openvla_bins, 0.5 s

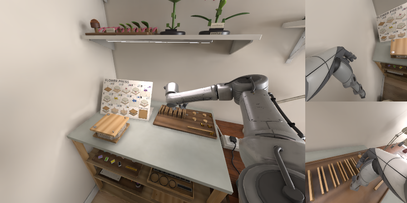R 194 56 824, -8 74 67, 94 -17 30, 16, tips 16 28 122, 18 74 124, 7 47 80, -11 43 71. L -516 19 317, 0 86 50, 45 45 -77, 104, tips 9 10 133, 25 -112 135, 6 -113 135, -11 -113 131. Base. Head -27 30. Camera 557, 0 -86 -51

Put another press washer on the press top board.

206 131 158 128 191 165 40 128 128 128 128 128 128 128 128 128 128 128 128 128 128 128 128 128 128 255 128 128 128 128 128 128 128 128 128 128 128 128 128 128 128 128 128
